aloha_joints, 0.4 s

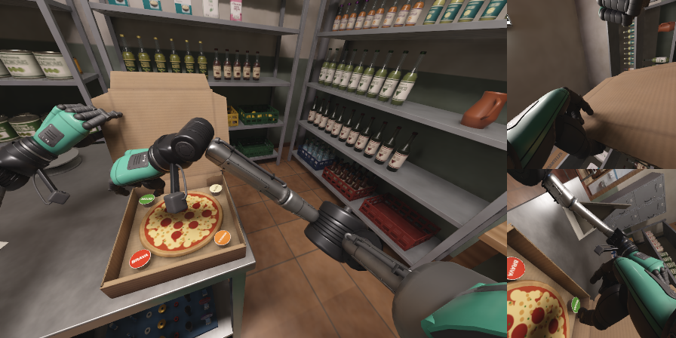R joints 66 16 -48 106 54 -70 -24, 523 99 969, 43 14 -89, 9 98 20, 30, tips 15 16 124, 15 78 125, 7 43 74, -10 40 66, -22 39 59. L joints 54 19 -4 69 122 -60 -122, 703 161 1073, 81 -59 -9, 34 57 -75, 30, tips 15 -15 125, 15 -77 126, 6 -44 74, -10 -41 66, -21 -39 60. Torso joints 193. Base. Head -20 25. Camera 171 -31 1256, 76 -31 -58, -34 -94 6
[0.945, 0.334, -0.071, 1.204, 2.123, -1.041, -2.130, 0.31, 0.015, -0.015, 0.125, 0.015, -0.077, 0.126, 0.006, -0.044, 0.074, -0.010, -0.041, 0.066, -0.021, -0.039, 0.060, 1.150, 0.285, -0.841, 1.842, 0.948, -1.230, -0.427, 0.31, 0.015, 0.016, 0.124, 0.015, 0.078, 0.125, 0.007, 0.043, 0.074, -0.010, 0.040, 0.066, -0.022, 0.039, 0.059, 0.193, 0.000, 0.000, 0.000, -0.350, 0.439]

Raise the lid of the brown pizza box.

[0.942, 0.335, -0.071, 1.209, 2.121, -1.036, -2.126, 0.29, 0.016, -0.017, 0.124, 0.016, -0.077, 0.125, 0.007, -0.044, 0.073, -0.010, -0.041, 0.066, -0.021, -0.039, 0.060, 0.961, 0.561, -0.553, 1.925, 1.326, -0.963, -0.911, 0.32, 0.015, 0.016, 0.124, 0.015, 0.078, 0.125, 0.006, 0.043, 0.073, -0.010, 0.040, 0.066, -0.022, 0.039, 0.059, 0.193, 0.000, 0.000, 0.000, -0.350, 0.439]
